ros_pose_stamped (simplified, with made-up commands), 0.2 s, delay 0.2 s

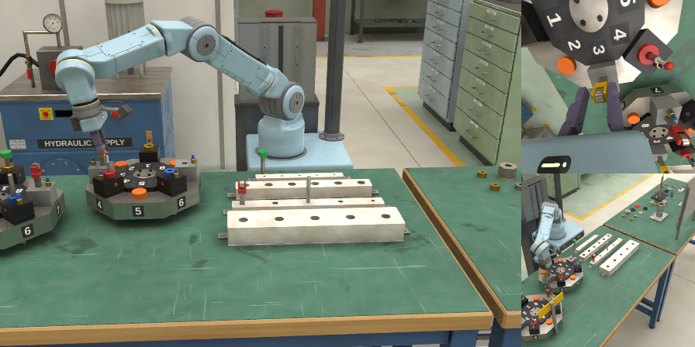R 479 -473 151, 1 19 -98, 100 1 1, 29. Base. Camera 1800 -152 655, -91 5 -40, 5 100 0
pose: {position: {x: 0.4795, y: -0.4731, z: 0.1505}, orientation: {x: -0.699, y: -0.708, z: -0.071, w: 0.063}}
gripper: {position: 0.0286}
base: {forward: 0.0000, left: 0.0000, turn_left: 0.000}

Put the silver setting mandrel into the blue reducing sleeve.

pose: {position: {x: 0.4823, y: -0.4726, z: 0.1654}, orientation: {x: -0.699, y: -0.708, z: -0.071, w: 0.063}}
base: {forward: 0.0000, left: -0.0001, turn_left: 0.000}
